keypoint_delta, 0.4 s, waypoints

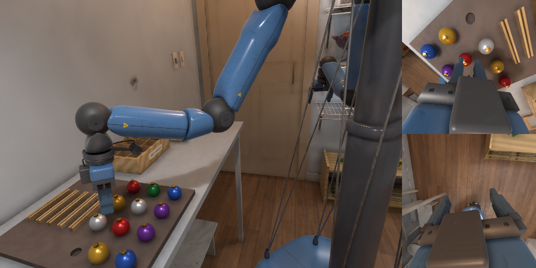R 632 397 1345, 3 94 34, 100 0 -9, 94. L -272 368 497, -10 99 -5, -44 0 90, 26. Base. Camera 477, -4 37 93, 100 9 0

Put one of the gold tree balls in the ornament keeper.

R500500500 L492509426500501496511501502 B500500500
